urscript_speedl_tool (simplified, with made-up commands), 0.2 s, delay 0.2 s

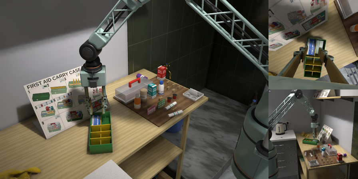R -201 723 981, -1 100 1, 100 1 9, 53. Camera 847, 0 52 85, 100 0 0

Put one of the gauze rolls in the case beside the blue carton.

speedl(in_tool([0.088, 0.246, -0.009, 0.01, 0.14, 0.58]), a=5)
rq_move(218)
